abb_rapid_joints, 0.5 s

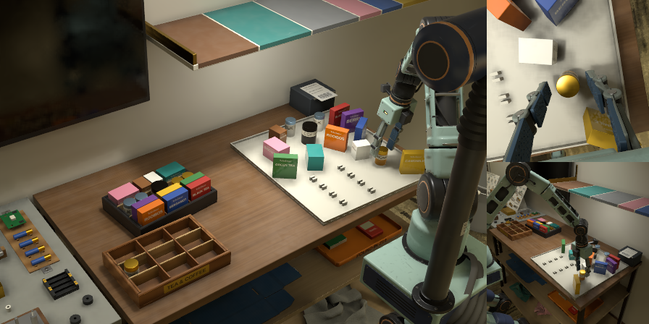R joints 33 33 -7 102 16 38 -49, 472 -306 69, 18 -1 -98, -2 -100 1, 59. Torso joints 251. Base. Camera -628 1072 1163, 66 -50 -56, -59 -81 3
MoveAbsJ [32.5,33.4,-6.8,102.0,15.8,37.5,-48.9], vmax, fine, tool0;
g_MoveTo 58.6;
Set_torso [251.4];
Set_base [0.0,0.0,0.0];

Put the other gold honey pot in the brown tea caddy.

g_MoveTo 30.6;
